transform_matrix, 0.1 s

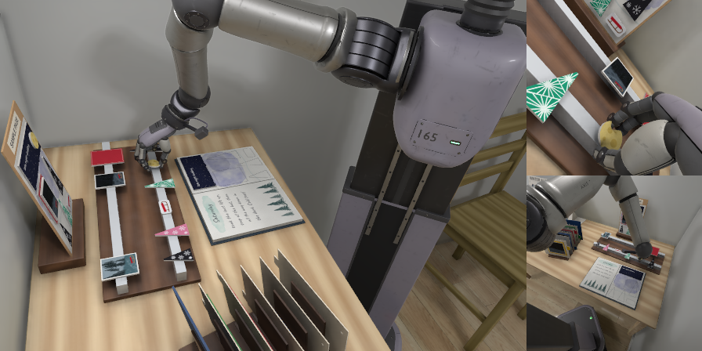R 105 -565 37, 0 0 -100, 64 -77 0, 13, tips 12 27 104, 20 53 104, 5 53 104, -8 34 51. Base. Camera 764 -127 623, -77 -20 -61, -33 94 11
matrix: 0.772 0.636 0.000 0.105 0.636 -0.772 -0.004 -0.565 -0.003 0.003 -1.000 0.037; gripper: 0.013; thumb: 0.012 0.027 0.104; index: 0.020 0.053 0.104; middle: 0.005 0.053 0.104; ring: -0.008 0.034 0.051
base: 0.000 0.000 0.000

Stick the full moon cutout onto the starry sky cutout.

matrix: 0.772 0.635 0.000 0.105 0.635 -0.772 -0.005 -0.565 -0.003 0.004 -1.000 0.041; gripper: 0.000; thumb: 0.015 0.049 0.095; index: 0.018 0.042 0.101; middle: 0.005 0.041 0.099; ring: -0.008 0.034 0.050
